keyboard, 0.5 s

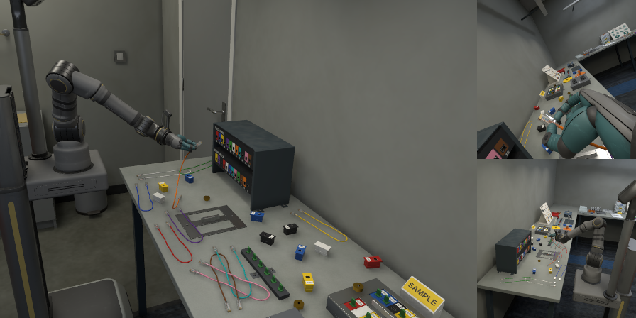R -124 452 1266, 94 30 19, 19 2 -98, 2, tips 16 28 91, 15 48 91, 6 38 53. Base. Camera 706, 2 36 93, 100 -5 0

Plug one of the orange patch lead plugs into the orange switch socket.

> d3 f36 s7 k1 e6 j5 x2 thumb -1 -3 3 index -2 3 3
